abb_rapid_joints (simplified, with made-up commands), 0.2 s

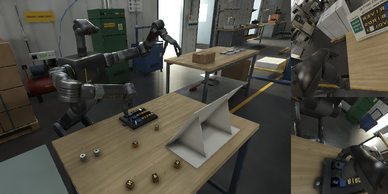R joints 99 32 -107 95 131 -67 -84, 394 -64 46, 0 0 -100, -70 72 0, 31, tips 15 23 125, 24 70 125, 6 70 125, -10 40 66, -22 39 60. L joints 105 52 -56 86 73 -100 27, 540 339 356, 0 0 -100, -100 1 0, 96, tips 15 12 123, 21 -106 124, 4 -106 125, -13 -107 122, -28 -104 102. Torso joints 245. Base. Camera 980 -852 612, -44 79 -42, 88 47 -4
T_ROB_R: MoveAbsJ [99.2,31.8,-106.7,95.2,130.7,-67.3,-84.5], v10, fine, tool0;
T_ROB_R: g_MoveTo 31.4;
T_ROB_R: Set_thumb [14.7,23.3,124.5];
T_ROB_R: Set_index [24.0,69.5,125.5];
T_ROB_R: Set_middle [6.2,69.8,125.5];
T_ROB_R: Set_ring [-9.9,40.3,65.7];
T_ROB_R: Set_little [-21.6,39.2,59.8];
T_ROB_L: MoveAbsJ [104.9,52.4,-56.4,85.8,73.0,-99.8,26.6], v10, fine, tool0;
T_ROB_L: g_MoveTo 96.0;
T_ROB_L: Set_thumb [15.1,12.0,123.1];
T_ROB_L: Set_index [21.1,-105.7,124.2];
T_ROB_L: Set_middle [4.0,-106.2,125.3];
T_ROB_L: Set_ring [-12.5,-106.9,121.5];
T_ROB_L: Set_little [-28.1,-104.4,102.2];
Set_torso [244.5];
Set_base [0.0,0.0,0.0];

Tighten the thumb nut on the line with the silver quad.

T_ROB_R: MoveAbsJ [97.5,23.1,-104.9,86.4,130.0,-84.8,-105.9], v200, fine, tool0;
T_ROB_R: Set_thumb [14.9,23.4,124.5];
T_ROB_R: Set_index [24.0,69.6,125.5];
T_ROB_R: Set_middle [6.2,69.5,125.2];
T_ROB_R: Set_ring [-9.9,40.3,65.8];
T_ROB_R: Set_little [-21.4,39.3,59.9];
T_ROB_L: MoveAbsJ [104.8,52.5,-56.4,86.0,73.0,-99.7,26.7], v10, fine, tool0;
Set_torso [245.5];
